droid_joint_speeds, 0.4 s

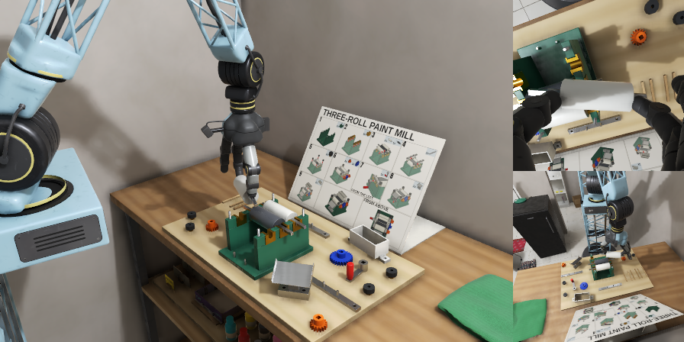R joints 17 28 31 127 -25 33 -48, 546 89 189, -3 1 -100, 16 99 1, 86, tips 0 -58 176, 30 95 176, 0 51 178, -30 99 175. Torso joints 577. Base. Camera 84 -971 720, 39 83 -41, 89 -45 -6

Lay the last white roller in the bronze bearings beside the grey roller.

[0.42, -0.03, 0.08, 0.21, -0.27, -0.17, -0.82, 0.54, 0.000, 0.000, 0.000, 0.000, 0.000, 0.000, 0.000, 0.000, 0.000, 0.000, 0.000, 0.000, 0.000, 0.000, 0.000, 0.000]
